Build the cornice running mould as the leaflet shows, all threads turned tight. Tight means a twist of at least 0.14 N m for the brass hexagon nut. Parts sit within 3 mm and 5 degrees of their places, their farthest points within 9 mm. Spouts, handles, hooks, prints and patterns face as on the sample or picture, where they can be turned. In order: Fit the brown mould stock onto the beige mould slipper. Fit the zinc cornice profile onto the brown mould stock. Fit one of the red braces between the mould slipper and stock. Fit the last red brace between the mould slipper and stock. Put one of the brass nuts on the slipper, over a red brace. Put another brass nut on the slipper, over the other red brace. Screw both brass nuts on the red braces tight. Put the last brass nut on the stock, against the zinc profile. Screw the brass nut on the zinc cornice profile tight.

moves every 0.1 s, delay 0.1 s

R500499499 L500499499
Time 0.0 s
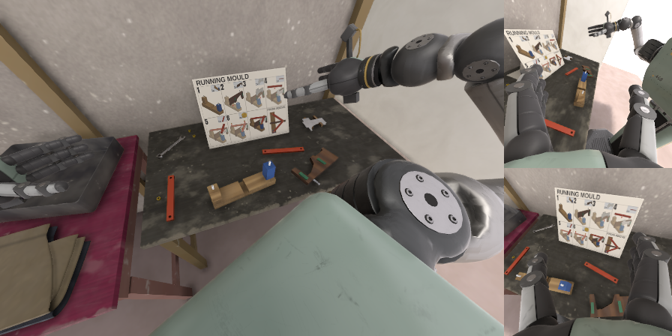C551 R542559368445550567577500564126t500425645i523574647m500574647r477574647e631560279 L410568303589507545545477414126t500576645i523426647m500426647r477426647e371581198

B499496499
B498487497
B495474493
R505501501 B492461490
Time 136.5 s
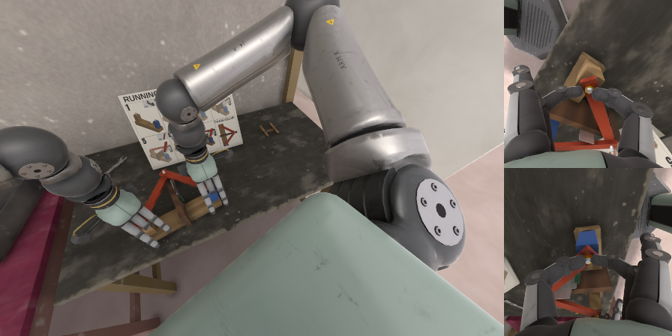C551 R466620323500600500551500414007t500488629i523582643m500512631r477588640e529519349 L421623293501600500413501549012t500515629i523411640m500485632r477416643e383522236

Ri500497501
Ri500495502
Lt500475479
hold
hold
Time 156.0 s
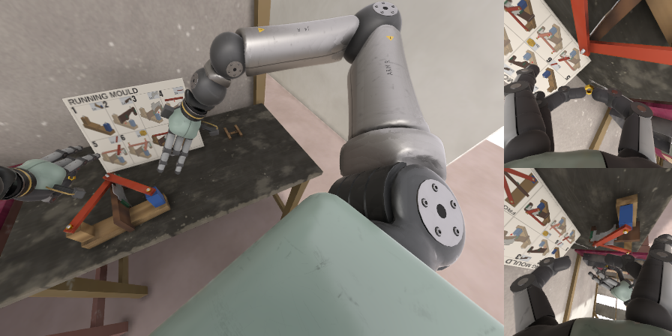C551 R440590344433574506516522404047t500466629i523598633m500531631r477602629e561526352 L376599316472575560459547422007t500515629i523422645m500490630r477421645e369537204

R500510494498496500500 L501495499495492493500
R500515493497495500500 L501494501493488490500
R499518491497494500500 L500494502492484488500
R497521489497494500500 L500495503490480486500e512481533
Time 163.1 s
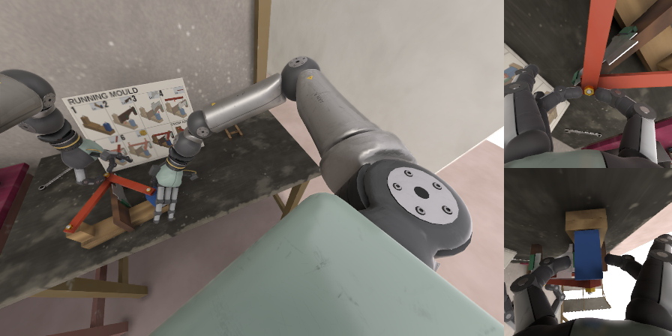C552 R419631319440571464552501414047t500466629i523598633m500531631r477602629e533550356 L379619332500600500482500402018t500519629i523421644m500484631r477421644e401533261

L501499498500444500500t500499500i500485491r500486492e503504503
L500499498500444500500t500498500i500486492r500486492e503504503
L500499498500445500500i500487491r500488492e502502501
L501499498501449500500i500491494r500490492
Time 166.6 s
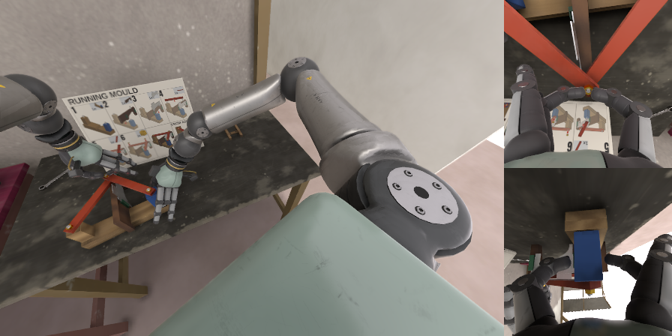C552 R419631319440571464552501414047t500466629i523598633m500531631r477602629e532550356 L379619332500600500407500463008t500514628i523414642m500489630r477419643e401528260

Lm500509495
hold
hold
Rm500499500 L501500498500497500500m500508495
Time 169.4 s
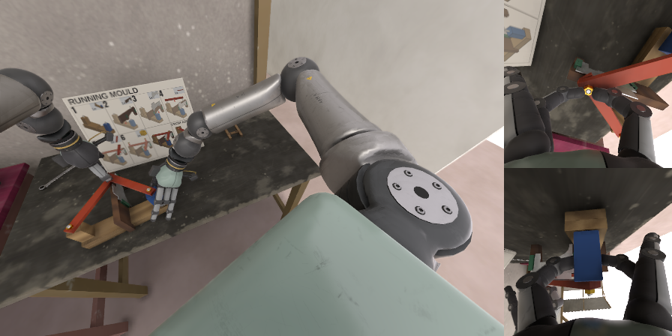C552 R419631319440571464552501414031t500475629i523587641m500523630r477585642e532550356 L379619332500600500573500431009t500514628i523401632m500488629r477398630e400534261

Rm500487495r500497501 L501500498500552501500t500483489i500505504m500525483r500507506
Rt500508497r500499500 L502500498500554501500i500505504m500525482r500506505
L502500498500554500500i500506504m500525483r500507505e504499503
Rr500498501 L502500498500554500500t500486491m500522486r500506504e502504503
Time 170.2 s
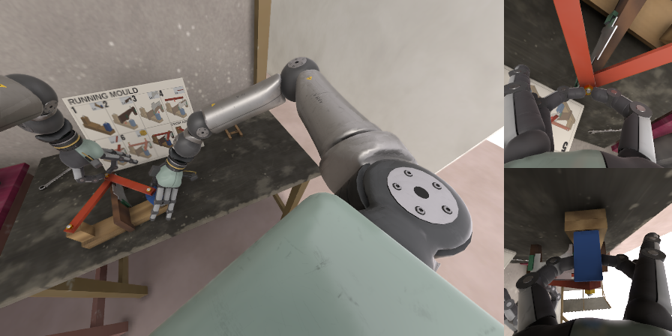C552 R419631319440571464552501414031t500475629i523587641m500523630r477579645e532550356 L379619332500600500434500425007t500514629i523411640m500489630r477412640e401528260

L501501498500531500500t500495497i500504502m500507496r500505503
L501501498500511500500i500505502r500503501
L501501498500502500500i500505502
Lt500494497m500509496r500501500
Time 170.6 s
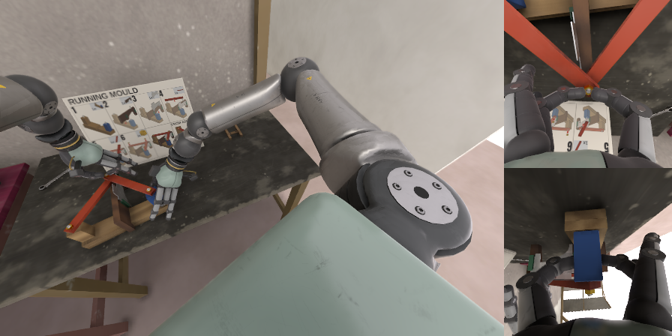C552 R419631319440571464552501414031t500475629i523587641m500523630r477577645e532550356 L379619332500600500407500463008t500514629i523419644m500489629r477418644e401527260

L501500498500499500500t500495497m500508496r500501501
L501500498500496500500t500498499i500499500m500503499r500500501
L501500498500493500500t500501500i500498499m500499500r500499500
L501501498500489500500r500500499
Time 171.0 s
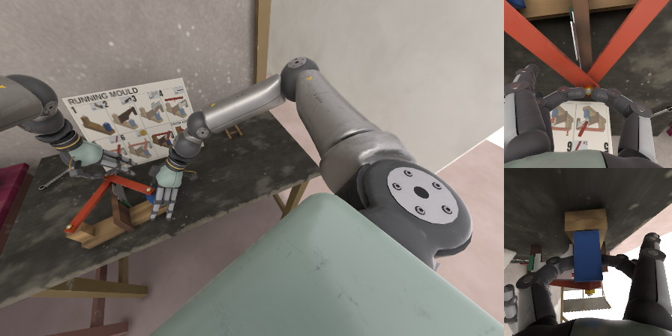C552 R419631319440571464552501414031t500475629i523587641m500523630r477577645e532550356 L379619332500600500408500462008t500514629i523421644m500489630r477418644e401527260

L501501499500483500500t500501500m500498500r500501500
L500500499500467500500t500502500
L500500499500451500500t500504500m500497500r500499500
L500500498500444499500t500504500
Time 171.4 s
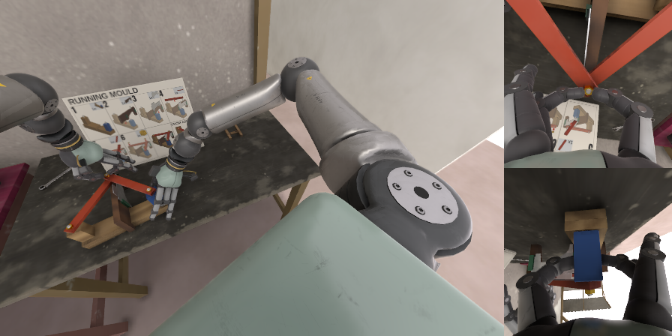C552 R419631319440571464552501414031t500475629i523587641m500523630r477577645e532550356 L379619332500600500423500436010t500515629i523419644m500487630r477419644e401530261

L500499498501443500500e501510504
L500499497500443500500i500496498r500497498e502503502
L501499497500443500500i500489494m500499500r500490493e503502503
L500499498501442500500t500500501i500487492m500499501r500488492e502503503
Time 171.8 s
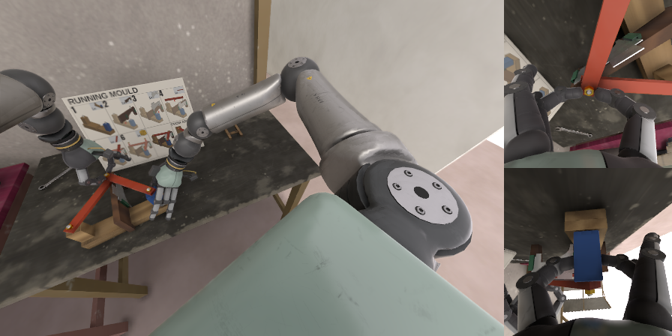C552 R419631319440571464552501414031t500475629i523587641m500523630r477577645e532550356 L379619332500600500507500400016t500519628i523418643m500485630r477417643e400533261

L500499498501443500500i500487491r500487491e503503504
L500500497500443499500i500489492m500499501r500489492
L500499498500446499500r500491493e504508505
L501500498500466500500
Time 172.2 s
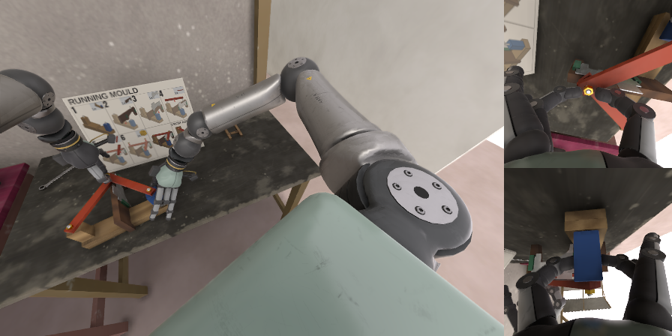C552 R419631319440571464552501414031t500475629i523587641m500523630r477577645e532550356 L379620332500600500580500440017t500519629i523403633m500484630r477402633e400535262

Li500496497
hold
Lr500499499
Lt500498500m500502500
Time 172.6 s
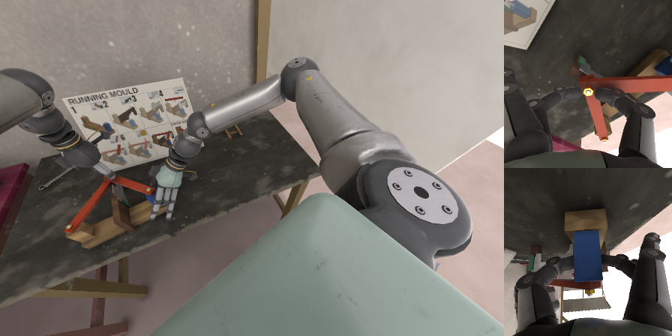C552 R419631319440571464552501414031t500475629i523587641m500523630r477577645e532550356 L379620332500600500590500456017t500519629i523398629m500484630r477398630e400535262

L500499497500503500500t500494499m500505500
L500499497500506500500t500497500m500502500
L500499497501511500500t500493496i500502502m500511494r500502502
L500499498501517500500t500488493i500506505m500518488r500505504
L500499498500533500500t500490494m500514491r500506505
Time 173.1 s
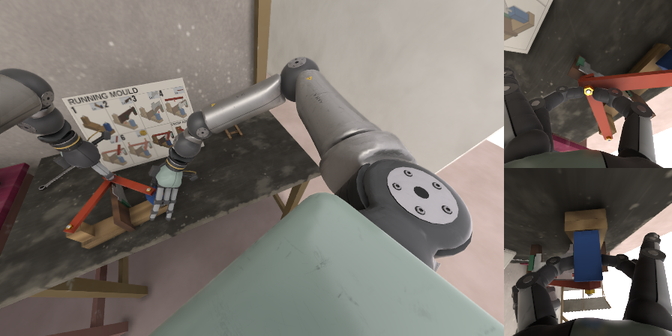C552 R419631319440571464552501414031t500475629i523587641m500523630r477577645e532550356 L378619332500600500585500448010t500515629i523398629m500488630r477398629e400534261

L502500499500549500500m500514492r500506505
L502500499500555501500t500490494i500505504m500515491r500506505
L501500498500556501500i500506504m500516491r500507505
L501500498500557500500t500488494i500506504m500517490
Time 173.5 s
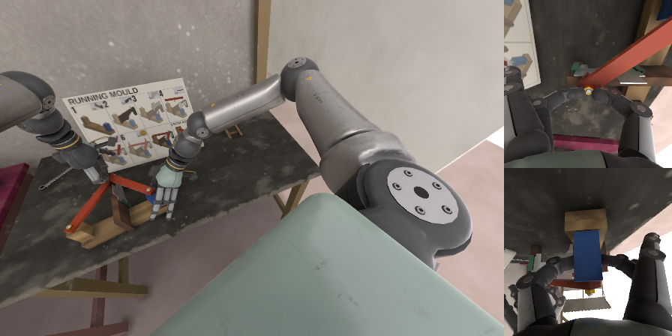C552 R419631319440571464552501414031t500475629i523587641m500523630r477577645e532550356 L378619332499600500528500404008t500514628i523404635m500489629r477405636e401530261

L501500498500558500500t500488493i500505504m500518489r500505503e505496503
L502500498500558500500t500487492i500507504m500519488r500506504e503502503
L501501498500557500500t500488493i500507504m500518489r500507504e502505503
L501501498500557501500t500490494i500503502m500515491r500507504e502503503
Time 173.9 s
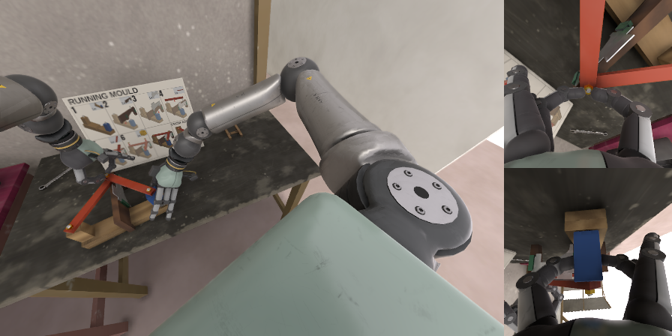C552 R419631319440571464552501414031t500475629i523587641m500523630r477577645e532550356 L379619332500600500455500411007t500513629i523410639m500489630r477411639e401528260

L501501497500553501500t500492495i500505502m500513493r500505503e502504504
L501501497500533500500t500493496i500505502m500511494r500505503
L501501498500512500500t500494496i500504502m500510495r500504502
Lt500494497i500505502m500509496r500502501
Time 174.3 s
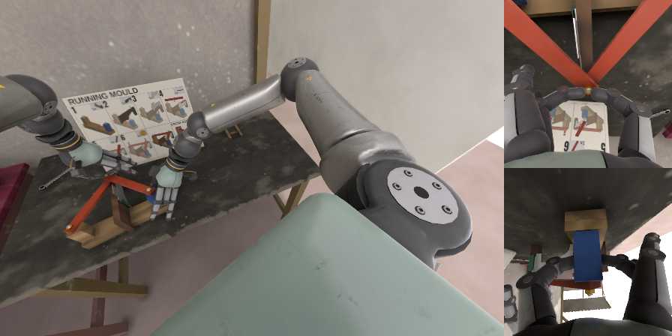C552 R419631319440571464552501414031t500475629i523587641m500523630r477577645e532550356 L379619332500600500408500462007t500513629i523418643m500489630r477418643e401528260

Lr500501500
L501499498500500500500r500501500
hold
Lr500502501
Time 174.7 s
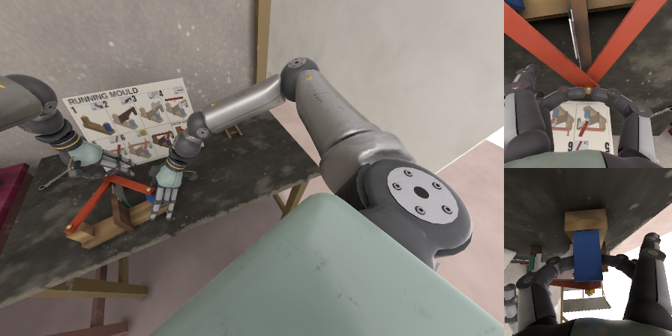C552 R419631319440571464552501414031t500475629i523587641m500523630r477577645e532550356 L379619332500600500407500464007t500514629i523422645m500489630r477422645e401528260

hold
L501499498500500500500
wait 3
Lt500494497m500508496
L501500498500496500500t500497498m500504498
L501501498500492500500t500501500m500501500
L501501498500489500500m500499500
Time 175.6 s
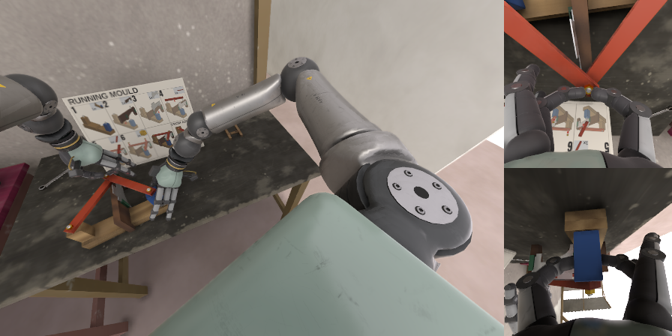C552 R419631319440571464552501414031t500475629i523587641m500523630r477577645e532550356 L379619332500600500407500462007t500514629i523422645m500489630r477423645e401528260

L500501498500483500500t500501500
L500501498500469500500t500501500m500498500
L500501499500455500500t500502500m500497500
L500500498501449500500t500505500m500495500
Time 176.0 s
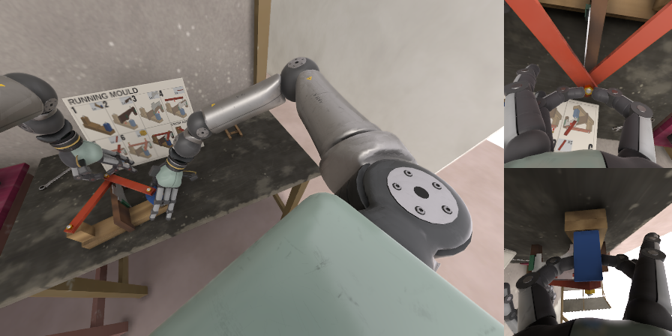C552 R419631319440571464552501414031t500475629i523587641m500523630r477577645e532550356 L379619332500600500428500430010t500515629i523422645m500488630r477423645e401532261

L500500498501448500500e501509504
L500499498500447499500t500504500m500498500e504504504
L500499498500448500500t500501500i500489494r500489494e505503505
L500499498500448500500t500499500i500483491r500485491e503503503
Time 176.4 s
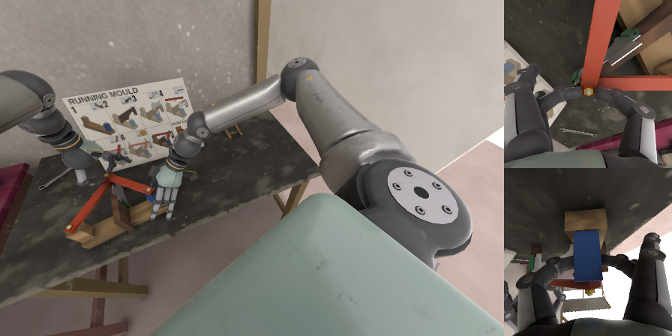C552 R419631319440571464552501414031t500475629i523587641m500523630r477577645e532550356 L379620332500600500498500400018t500519629i523422645m500484630r477422645e400533261

L501500498501448500500i500485492r500484491e503503504
L501499498501447500500i500487492r500485490e502502502
L500499497500451500500i500490492r500489492
L500499497500470500500r500493494
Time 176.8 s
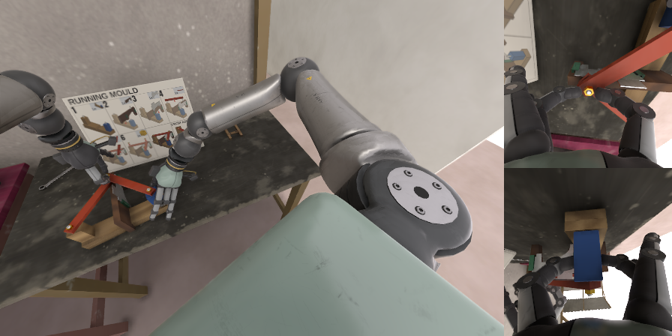C552 R419631319440571464552501414031t500475629i523587641m500523630r477577645e532550356 L378619332500600500569500427017t500518629i523404635m500484630r477404635e400534261

L501500498500489500500
Li500497498r500497498
hold
Lt500498500m500501500
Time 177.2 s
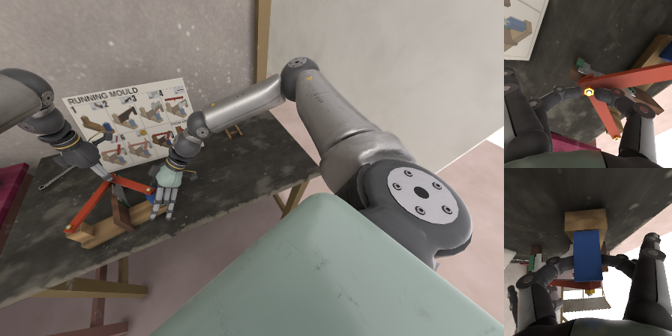C552 R419631319440571464552501414031t500475629i523587641m500523630r477577645e532550356 L378619332500600500581500441017t500518629i523397629m500484630r477398629e400535262

L501499497500503500500t500495500m500505500
L500499497500507500500
L500499497501511500500t500498499m500503499
L501499498501517500500t500493496i500501500m500510494r500501500e502496501
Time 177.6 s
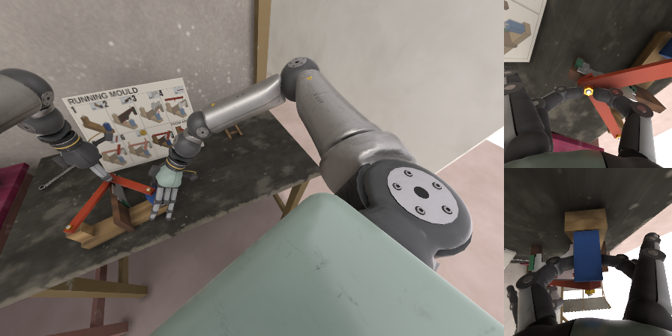C552 R419631319440571464552501414031t500475629i523587641m500523630r477577645e532550356 L378619332500600500578500437011t500515629i523399631m500487630r477399631e400534261

L501499498500531500500t500496497i500502501m500506496r500502501
L501499499500544500500t500498499m500503499
L501499499500550500500t500497499i500499499m500504499r500499499
L501500498500552500500m500505498
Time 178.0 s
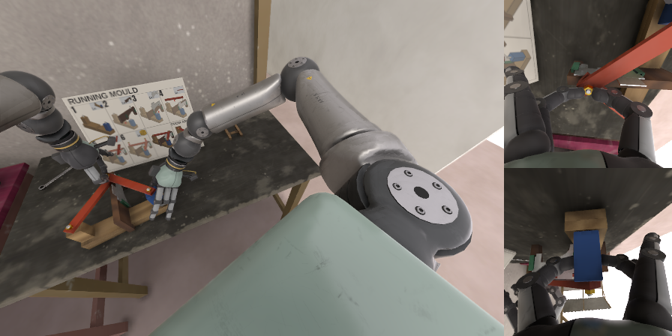C552 R419631319440571464552501415031t500475629i523587641m500523630r477577645e532550356 L378619332500600500535500406009t500514628i523405635m500488629r477405635e401530260

L502500498500553501500t500496498m500506497r500497497e504497503
L502500498500553501500t500495498i500497498m500508497r500497498e502502503
L501500498500552500500i500498498m500509496r500498498
L501500497500552500500t500494497i500499499r500498498e502503503
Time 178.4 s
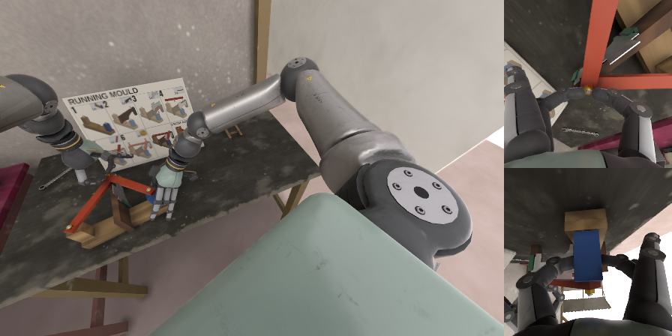C552 R419631319440571464552501415031t500475629i523587641m500523630r477577645e532550356 L379620332499600500467500406008t500514628i523404635m500488630r477405636e401529260

L501500497500552500500t500493497m500510495r500499499e502505503
L501500498500548500500t500492496i500504503m500511494e502505503
L501500498500531501500i500505504m500512493r500498499
L501500498500511500500i500506504m500513493r500499499
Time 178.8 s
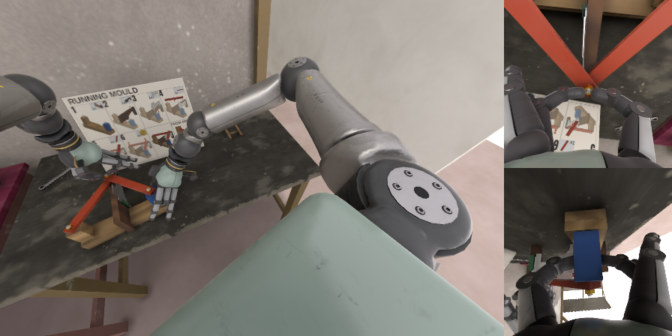C552 R419631319440571464552501415031t500475629i523587641m500523630r477577645e532550356 L379619332500600500411500454008t500514629i523404635m500488630r477407637e401528260

L501500498500502500500t500491495i500505503m500514492r500501500
Li500504503r500502502
Lt500492496i500506504m500512493r500506504
L501500498500499500500t500494497i500505503m500509495r500505503
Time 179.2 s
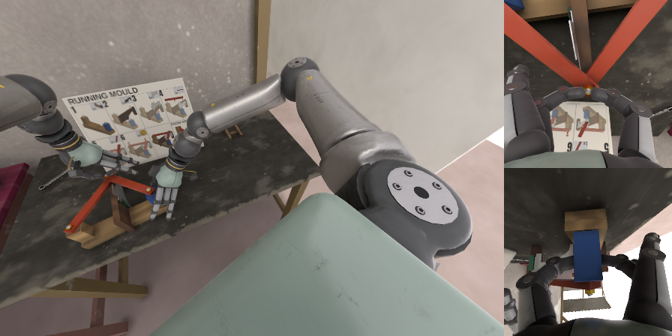C552 R419631319440571464552501414031t500475629i523587641m500523630r477577645e532550356 L379619332500600500407500463008t500514629i523410639m500488630r477408638e401528260

L501500498500497500500t500498499i500501500m500503499r500501500
L501500498500494500500t500501500i500497497m500499500r500497498
L500500498500489500500
L500501498500482500500t500502500i500497498r500497498
